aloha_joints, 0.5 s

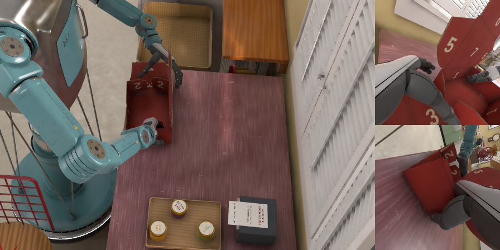R joints 65 39 -114 95 21 -6 -1, 409 -90 792, 46 12 -88, -15 99 6, 3, tips 14 40 122, 17 57 123, 5 59 123. L joints -1 31 -21 81 116 -43 -26, 369 140 820, -14 -92 -37, -99 14 3, 96, tips 15 20 119, 21 -115 119, 4 -114 120. Torso joints 379. Base. Camera 513 -1057 2224, -1 59 -81, 99 11 6
[-0.011, 0.535, -0.361, 1.418, 2.026, -0.746, -0.459, 1.00, 0.015, 0.020, 0.119, 0.021, -0.115, 0.119, 0.004, -0.114, 0.120, 1.133, 0.679, -1.994, 1.651, 0.367, -0.097, -0.012, 0.04, 0.014, 0.040, 0.122, 0.017, 0.057, 0.123, 0.005, 0.059, 0.123, 0.379, 0.000, 0.000, 0.000]

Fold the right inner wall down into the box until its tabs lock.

[-0.060, 0.515, -0.352, 1.450, 2.041, -0.714, -0.424, 1.00, 0.019, 0.037, 0.106, 0.021, -0.129, 0.107, 0.004, -0.130, 0.108, 1.132, 0.680, -1.993, 1.651, 0.367, -0.097, -0.012, 0.00, 0.019, 0.065, 0.109, 0.020, 0.040, 0.115, 0.005, 0.051, 0.120, 0.379, 0.000, 0.000, 0.000]
